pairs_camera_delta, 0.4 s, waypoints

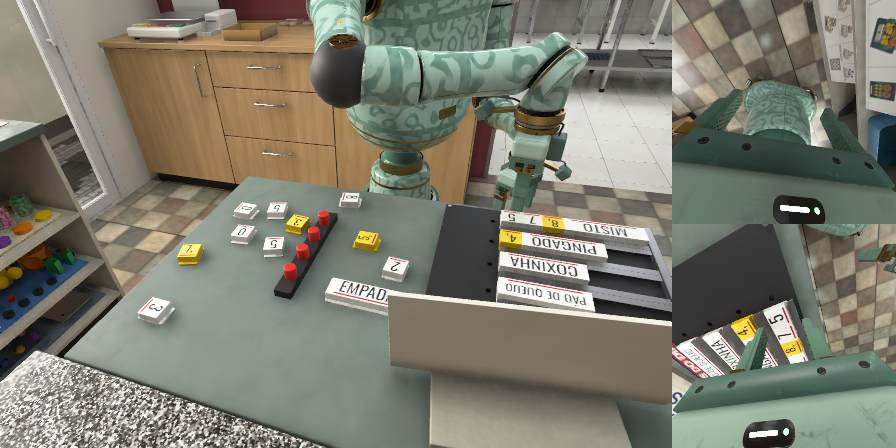R 314 -49 691, 7 81 58, 47 -54 70, 50. L 431 -32 993, 6 81 59, -81 38 -45, 110. Base. Camera 1312, -6 -81 -58

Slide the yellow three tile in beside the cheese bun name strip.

R: position x=+0 y=+0 z=+0 | L: position x=+0 y=+0 z=+0 rotation rx=+0.0 ry=+0.0 rz=+0.0 | base forward=+39 left=+83 turn_left=-9.3
